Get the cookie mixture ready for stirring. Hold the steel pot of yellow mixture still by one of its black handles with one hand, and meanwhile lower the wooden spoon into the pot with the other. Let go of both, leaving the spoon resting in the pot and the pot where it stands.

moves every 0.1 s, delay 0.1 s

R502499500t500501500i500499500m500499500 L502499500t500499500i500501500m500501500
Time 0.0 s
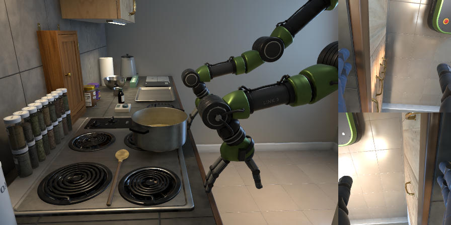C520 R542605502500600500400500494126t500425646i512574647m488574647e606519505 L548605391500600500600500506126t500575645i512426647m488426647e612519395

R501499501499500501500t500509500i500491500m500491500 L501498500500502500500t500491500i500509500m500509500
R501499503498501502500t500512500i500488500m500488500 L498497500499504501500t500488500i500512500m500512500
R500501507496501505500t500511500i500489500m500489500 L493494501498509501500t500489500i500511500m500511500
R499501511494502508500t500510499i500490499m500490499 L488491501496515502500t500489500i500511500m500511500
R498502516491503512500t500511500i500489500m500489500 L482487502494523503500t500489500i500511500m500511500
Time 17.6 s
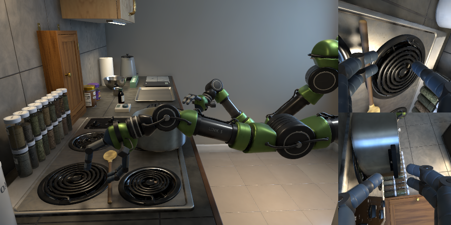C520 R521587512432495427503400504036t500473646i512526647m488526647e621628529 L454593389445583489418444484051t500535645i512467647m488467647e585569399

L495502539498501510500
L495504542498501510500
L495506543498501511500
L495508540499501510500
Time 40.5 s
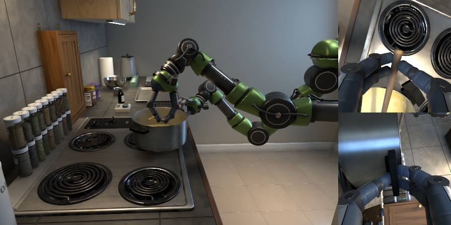C520 R511586501432495427503400504004t500489645i512510646m488510646e615625525 L497569430495593464405485474006t500513644i512491646m488488645e589560428

L517512522489500497500
L512510515492500498500
L508506509494500499500
L505503505
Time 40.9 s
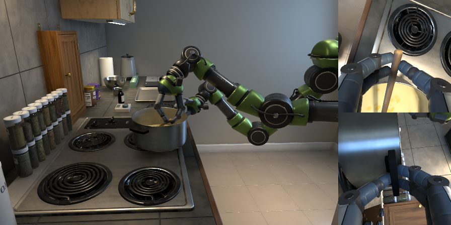C520 R511586501432495427503400504004t500489645i512510646m488510646e615625525 L502573437498588452404485476006t500513644i512491646m488489645e592564436

hold
hold
hold
hold
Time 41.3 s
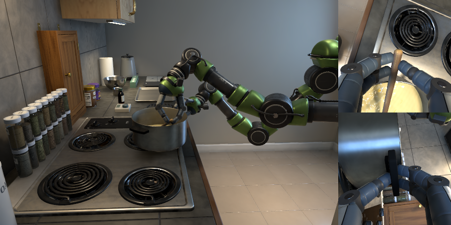C520 R511586501432495427503400504004t500489645i512510646m488510646e615625525 L503573438498587450404484477006t500513644i512491646m488489645e593564438

L502499499t500483492i500517492m500515493
Lt500494498i500506498m500505498
Lt500501500i500499500m500499500
Lt500502500i500498500m500498500
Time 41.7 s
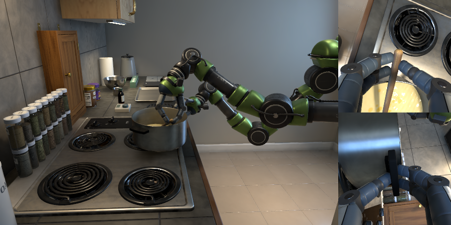C520 R511586501432495427503400504004t500489645i512510646m488510646e615625525 L503573438498587450404484477007t500514645i512491646m488489645e593564438

Lt500503500i500497500m500497500
Lt500503500i500496500m500496500
Lt500509500i500489500m500491500
Lt500507501m500492501
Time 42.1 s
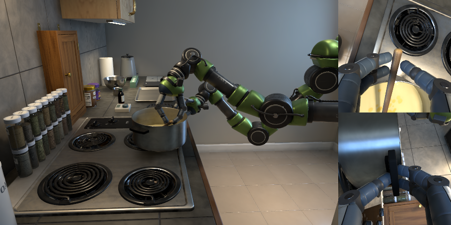C520 R511586501432495427503400504004t500489645i512510646m488510646e615625525 L503573438498587450404485477014t500518645i512487646m488485646e593564438

hold
Rt500524487i500478489m500478489
Rt500519491i500483492m500483492 L502499499t500504500i500495500m500495500
Rt500507498i500494498m500494498 L502497500t500505500i500494501m500494501
